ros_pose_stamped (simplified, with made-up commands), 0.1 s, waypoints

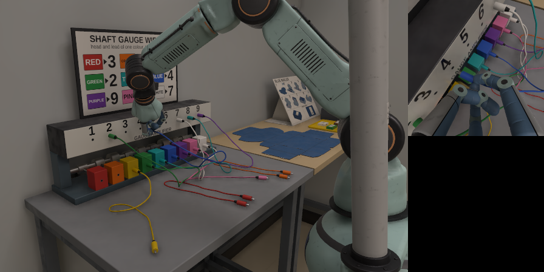R 604 73 1032, 40 -48 -78, -91 -9 -40, 13, tips 0 27 100, 7 -1 141, -9 3 143. Base. Camera -174 737 1295, 62 -74 -27, -77 -64 1
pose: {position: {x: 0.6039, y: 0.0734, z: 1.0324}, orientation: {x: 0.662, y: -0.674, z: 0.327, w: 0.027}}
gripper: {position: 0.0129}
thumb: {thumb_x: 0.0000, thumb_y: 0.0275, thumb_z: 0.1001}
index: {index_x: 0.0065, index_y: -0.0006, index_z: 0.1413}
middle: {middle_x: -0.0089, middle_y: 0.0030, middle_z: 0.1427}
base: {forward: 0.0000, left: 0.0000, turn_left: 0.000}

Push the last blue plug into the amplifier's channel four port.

pose: {position: {x: 0.6040, y: 0.0733, z: 1.0324}, orientation: {x: 0.663, y: -0.675, z: 0.322, w: 0.032}}
gripper: {position: 0.0010}
index: {index_x: -0.0062, index_y: -0.0015, index_z: 0.1341}
middle: {middle_x: 0.0031, middle_y: -0.0013, middle_z: 0.1361}
base: {forward: -0.0007, left: 0.0002, turn_left: 0.000}
